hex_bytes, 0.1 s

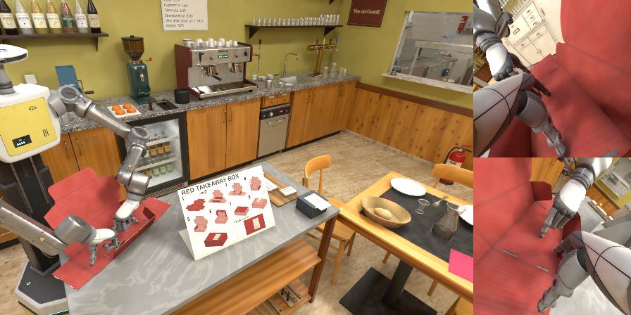R -507 892 775, -5 100 -7, 55 9 83, 74, tips 9 -10 133, 16 113 134, 7 47 80, -11 44 72. L -484 909 928, -1 100 -3, 43 4 90, 74, tips 8 13 131, 16 -108 135, 7 -47 80, -11 -44 71. Base. Camera 1723, 1 49 87, 100 -3 0

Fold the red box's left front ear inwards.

8A473D7B080080281D4A580080080080080080080080080080080080080080080080080080050F800800800800800800800800800800800800800800800
